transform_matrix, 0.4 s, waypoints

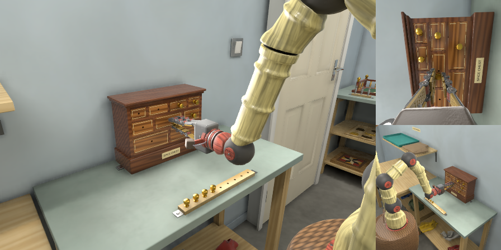R 624 192 162, 96 29 -1, -1 -1 -100, 15. Base. Camera -142 471 462, 86 -36 -35, -39 -92 0
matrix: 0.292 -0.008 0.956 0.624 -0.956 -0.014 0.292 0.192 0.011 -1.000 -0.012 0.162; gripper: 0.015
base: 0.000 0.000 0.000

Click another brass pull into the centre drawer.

matrix: 0.295 -0.001 0.955 0.629 -0.955 -0.014 0.295 0.194 0.013 -1.000 -0.005 0.161; gripper: 0.007
